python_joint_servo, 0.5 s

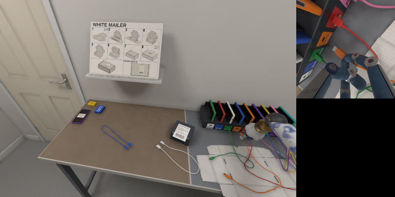R joints 70 80 84 73 101 -65 -1, 628 -323 55, 38 1 -92, -92 -6 -38, 11, tips 0 27 99, 7 3 143, -6 2 144. Torso joints 532. Base. Camera 26 165 721, 79 13 -60, 17 -99 0
arm.servo_j([1.222, 1.400, 1.467, 1.267, 1.763, -1.133, -0.025])
arm.gripper.move(0.011)
arm.move_thumb(0.000, 0.027, 0.099)
arm.move_index(0.007, 0.003, 0.143)
arm.move_middle(-0.006, 0.002, 0.144)
torso.move(0.532)
base.move(0.000, 0.000, 0.000)

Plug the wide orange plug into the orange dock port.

arm.servo_j([1.139, 1.413, 1.467, 1.134, 1.786, -1.169, -0.093])
arm.gripper.move(0.000)
arm.move_index(0.002, 0.002, 0.141)
arm.move_middle(-0.001, 0.002, 0.142)
